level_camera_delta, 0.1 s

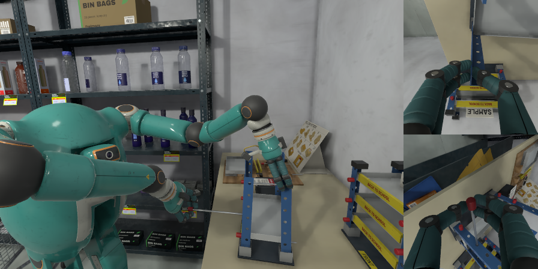R -48 397 672, 39 72 57, 22 -68 70, 7, tips 0 -12 145, 12 13 146, -12 11 146. L 228 281 593, 37 93 -10, 23 1 97, 0, tips 0 7 144, 12 -5 146, -12 -5 146. Base. Camera 539, -1 21 98, 100 3 0

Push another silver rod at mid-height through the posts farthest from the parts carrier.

R511499496500501499493t500519491i500481492m500490496 L497507501501500502500t500476485i500520490m500519490 B500500500
